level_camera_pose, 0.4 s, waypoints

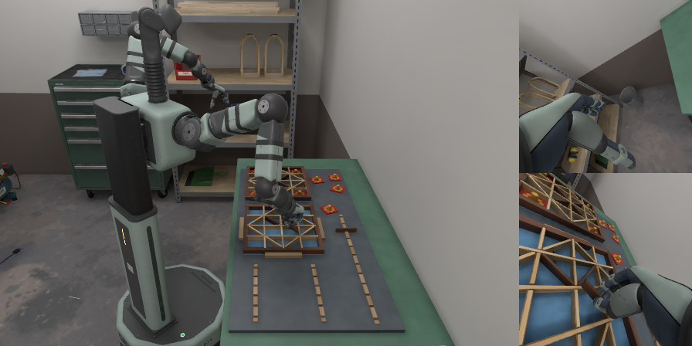R 113 775 1041, -3 99 10, 70 -5 71, 3, tips 13 33 103, 19 48 105, 5 48 104, -8 36 48. L -187 581 1725, 0 100 0, -70 0 -71, 81, tips 13 10 103, 18 -89 104, 3 -89 105, -11 -90 102. Base. Camera 834, 0 48 88, 100 -1 0
R528694510497599510570495571003t500500500i500500500m500500500r500500500 L453645681500600500430500429081t500500500i500500500m500500500r500500500 B500500500

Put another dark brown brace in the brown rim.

R528696509500599511570492571000t499504499i500498499m501499500r500499501
